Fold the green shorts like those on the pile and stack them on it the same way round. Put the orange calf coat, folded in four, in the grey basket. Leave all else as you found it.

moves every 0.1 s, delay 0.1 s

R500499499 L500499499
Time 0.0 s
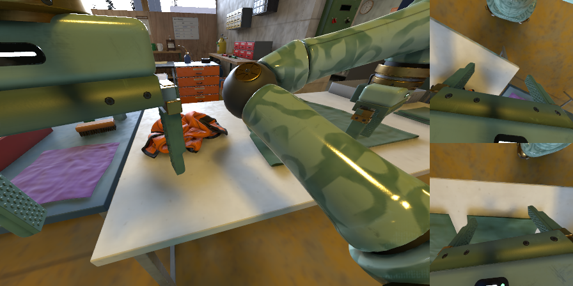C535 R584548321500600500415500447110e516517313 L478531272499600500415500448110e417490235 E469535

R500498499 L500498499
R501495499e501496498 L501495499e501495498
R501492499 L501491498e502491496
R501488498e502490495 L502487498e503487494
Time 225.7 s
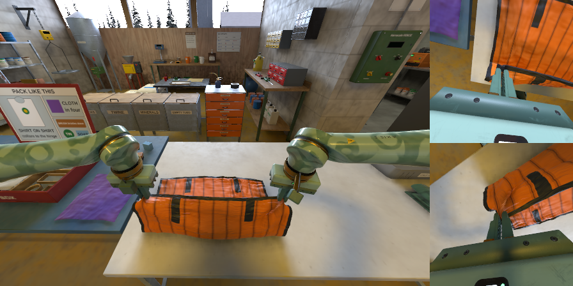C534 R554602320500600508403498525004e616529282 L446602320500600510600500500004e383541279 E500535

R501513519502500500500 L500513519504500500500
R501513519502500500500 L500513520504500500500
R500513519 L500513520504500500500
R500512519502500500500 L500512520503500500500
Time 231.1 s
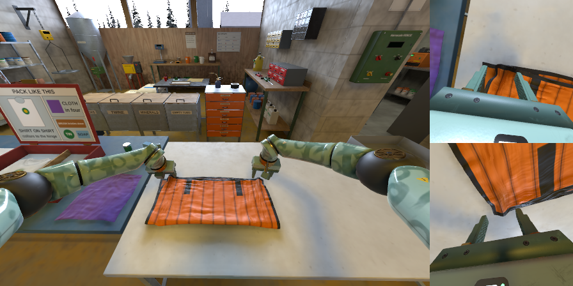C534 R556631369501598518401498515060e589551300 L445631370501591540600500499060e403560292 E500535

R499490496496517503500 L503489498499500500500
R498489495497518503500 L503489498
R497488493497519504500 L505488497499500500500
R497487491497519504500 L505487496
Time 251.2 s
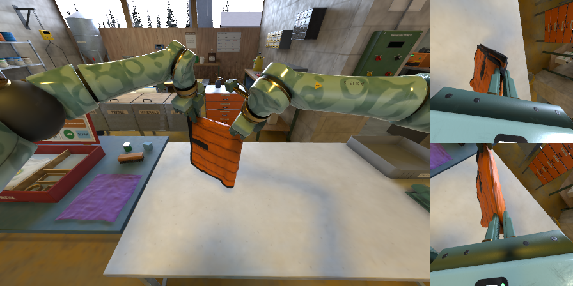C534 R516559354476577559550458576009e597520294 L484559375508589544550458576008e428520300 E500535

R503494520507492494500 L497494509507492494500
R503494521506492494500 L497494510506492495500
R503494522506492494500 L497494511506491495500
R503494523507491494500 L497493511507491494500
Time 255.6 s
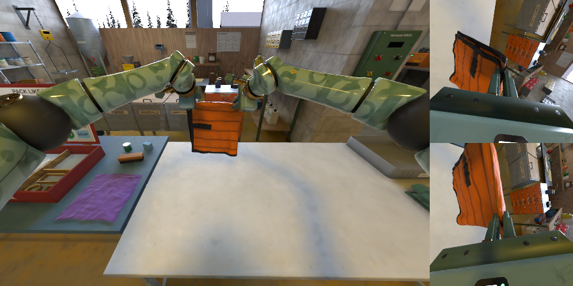C534 R519551392468563571501426567009e585524300 L480552393506567574501426567008e427526302 E500535

hold
hold
hold
hold
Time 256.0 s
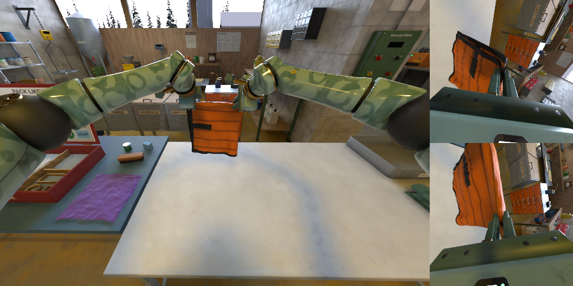C534 R519551392468563571501426567009e585524300 L480552393506567574501426567008e427526302 E500535

hold
hold
B500497500
B499494500
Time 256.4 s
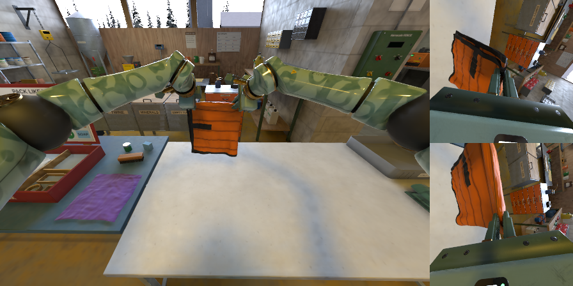C534 R519551392468563571501426567009e585524300 L481552393506567574501426567008e427526302 E500535

B498491500
B498489500
B498486500
B498483500
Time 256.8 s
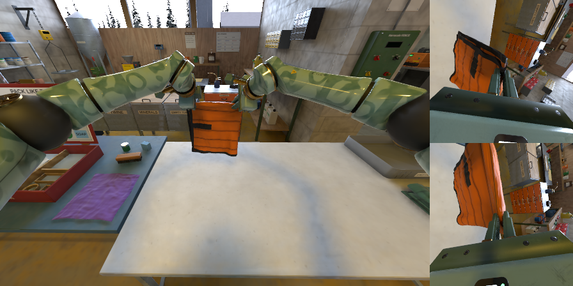C534 R519551392468563571501426567009e585524300 L480552393506567574501426567008e426526302 E500535

B497480500
B496477500
B496474500
B496472500
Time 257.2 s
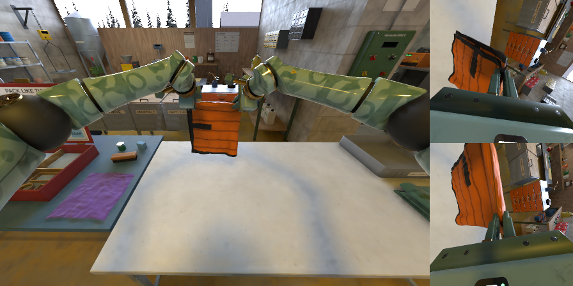C534 R519551392468563571501426567009e584524300 L481552393506567574501426567008e426526302 E500535

B495470499
B494467499
B494464500
B494462500
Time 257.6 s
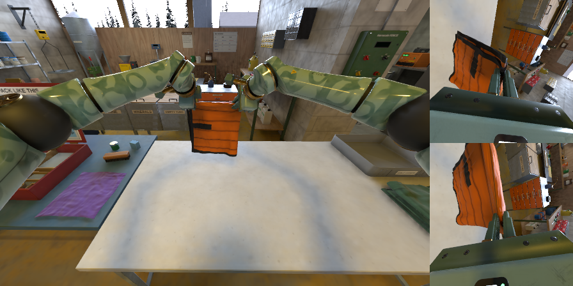C534 R519551392468563571501426567009e586524300 L481552393506567574501426567008e427526302 E500535

B494460500
B494457500
B493455500
B493453499
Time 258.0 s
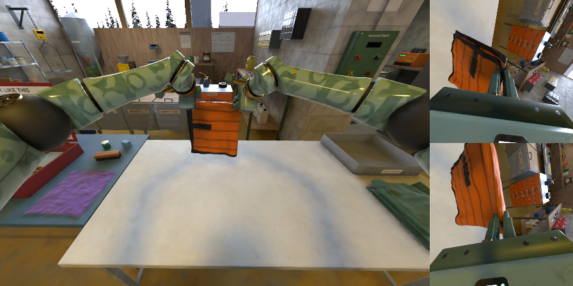C534 R519551392468563571501426567009e586524300 L481552393506567574501426567008e427526301 E500535

B492451499
B492449500
B492448500
B492446500
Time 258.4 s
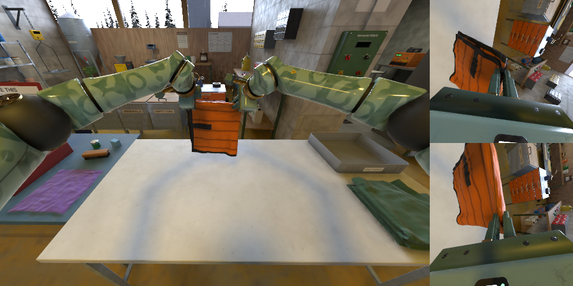C534 R519551392468563571501426567009e583524300 L480552393506567574501426567008e424526302 E500535

B491444499
B491443499
B491442499
B491440500
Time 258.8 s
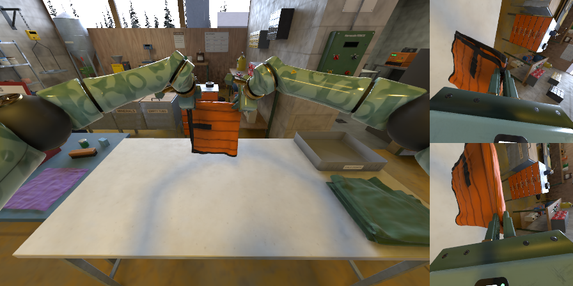C534 R519551392468563571501426567009e585524300 L480552393506567574501426567008e427526302 E500535

B490439500
B490438500
B490437499
B490436499
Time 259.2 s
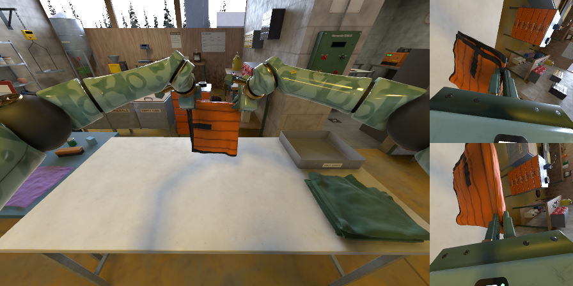C534 R519551392468563571501426567009e585524300 L480552393506567574501426567008e427526302 E500535

B490436500
B490436500
B490435500
B490435499
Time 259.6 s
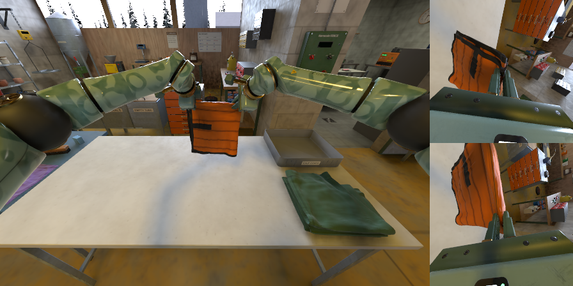C534 R519551392468563571501426567009e582524300 L481552393506567574501426567008e424526302 E500535

B490435499
B490434499
B490434500
B490435500
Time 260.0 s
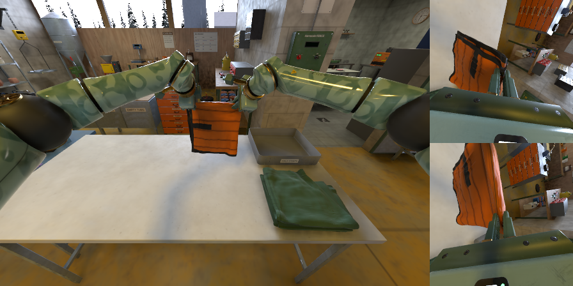C534 R519551392468563571501426567009e585524300 L480552393506567574501426567008e427526302 E500535

B490436500
B490436499
B490437499
B490438500
